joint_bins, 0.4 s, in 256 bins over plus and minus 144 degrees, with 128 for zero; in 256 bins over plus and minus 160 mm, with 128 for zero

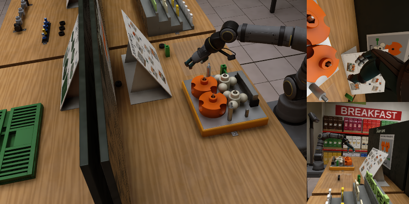R joints 88 -23 59 105 20 45 -54, 453 -150 187, -2 -56 -83, 98 15 -13, 40, tips 13 13 105, 18 65 106, 3 66 105. Torso joints 395. Base. Camera 770 867 949, -9 -74 -67, -98 19 -8

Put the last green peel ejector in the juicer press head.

154 111 152 110 123 130 131 128 128 128 128 128 128 128 128 128 128 128 128 128 128
